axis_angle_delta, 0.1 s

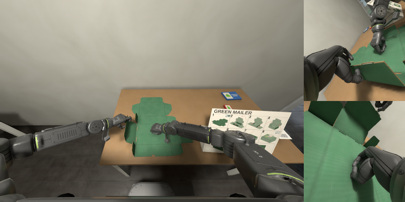R 465 -17 -2, 6 12 -99, 41 90 14, 0, tips 12 31 87, 17 38 89, 5 38 53, -8 36 47, -19 35 43. L 471 159 126, 25 -32 -91, -56 72 -40, 20, tips 16 -17 90, 14 -63 91, 5 -37 63, -9 -34 56, -18 -33 50. Base. Head 0 47. Camera 129 0 710, 68 0 -73, 0 -100 0

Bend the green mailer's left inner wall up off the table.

right position: -0.2 0.0 -1.1; rotation: -0.26 0.91 -0.32 0.1; thumb: 0.5 1.6 -0.8; index: 0.3 -1.4 -1.2; middle: 0.0 0.0 0.1; ring: 0.0 0.0 0.0; little: 0.0 0.0 0.0
left position: 0.0 2.9 -1.6; rotation: -0.20 0.98 0.00 0.1; gripper: 2.1; thumb: -0.2 0.2 0.1; index: 0.0 0.0 0.0; middle: 0.0 0.0 0.0; little: 0.0 0.0 0.0
